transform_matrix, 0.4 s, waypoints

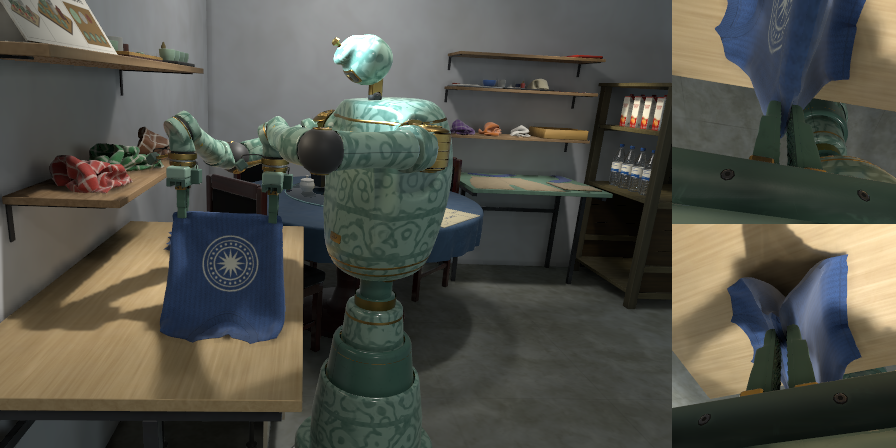R 544 -92 1068, 3 5 -100, -50 -87 -6, 8. L 344 19 1067, 3 4 -100, -49 -87 -5, 8. Base. Camera 815 1195 1397, -47 -84 -26, -88 47 5
right matrix: 0.868 -0.495 0.034 0.544 -0.496 -0.866 0.054 -0.092 0.003 -0.064 -0.998 1.068; gripper: 0.008
left matrix: 0.873 -0.487 0.030 0.344 -0.488 -0.872 0.040 0.019 0.007 -0.049 -0.999 1.067; gripper: 0.008
base: 0.000 0.000 0.000

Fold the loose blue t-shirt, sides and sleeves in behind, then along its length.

right matrix: 0.849 -0.526 0.051 0.542 -0.529 -0.845 0.081 -0.096 0.000 -0.096 -0.995 1.103; gripper: 0.006
left matrix: 0.855 -0.517 0.047 0.346 -0.519 -0.851 0.073 0.023 0.002 -0.087 -0.996 1.103; gripper: 0.005
